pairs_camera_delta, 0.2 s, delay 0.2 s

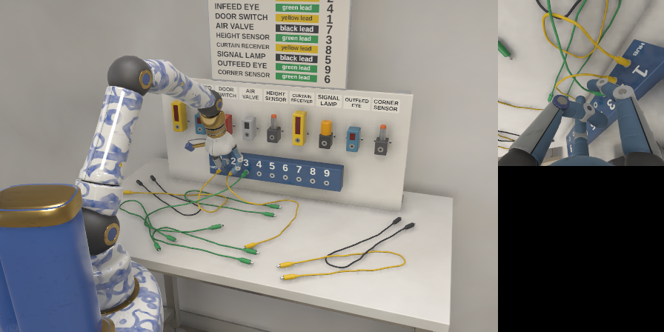R -68 15 1563, 17 76 63, 43 -63 64, 29, tips 0 28 102, 17 9 147, -17 9 147. Base. Camera 781, -2 -91 -41

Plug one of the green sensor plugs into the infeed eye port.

position x=+1 y=+0 z=+0 rotation rx=+0.0 ry=-0.1 rz=+0.1 grip=-1 index index_x=+0 index_y=+0 index_z=+0 middle middle_x=+0 middle_y=+0 middle_z=+0 | base forward=+0 left=-18 turn_left=+0.0
